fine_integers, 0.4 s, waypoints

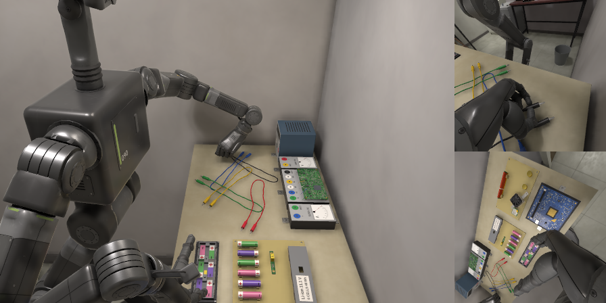R 301 -263 252, 19 94 -29, 23 -33 -92, 96, tips 15 -12 123, 21 106 124, 4 106 125, -13 107 122, -28 104 102. L 219 540 23, -26 33 -91, 55 82 14, 0, tips 18 -35 106, 19 -56 108, 6 -45 64, -10 -41 57, -22 -41 52. Base. Camera 441 -748 835, -13 84 -52, 99 16 1
30143,-26315,25189,-18797,-907,-3371,9600,1495,-1204,12306,2111,10565,12424,395,10633,12532,-1254,10668,12163,-2815,10436,10223,21924,54005,2291,-7667,-26575,-3544,34,1767,-3472,10591,1930,-5556,10805,649,-4456,6403,-963,-4146,5711,-2172,-4144,5151,0,0,0

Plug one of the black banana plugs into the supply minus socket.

30142,-26342,25181,-18799,-906,-3371,9600,1492,-1200,12307,2112,10562,12425,393,10631,12533,-1256,10666,12164,-2816,10434,10224,24044,51500,3936,-2656,-27293,-2916,0,1786,-3861,10379,1964,-5121,10563,650,-4407,6440,-1019,-4238,5668,-2142,-4148,5136,-11,-3,0
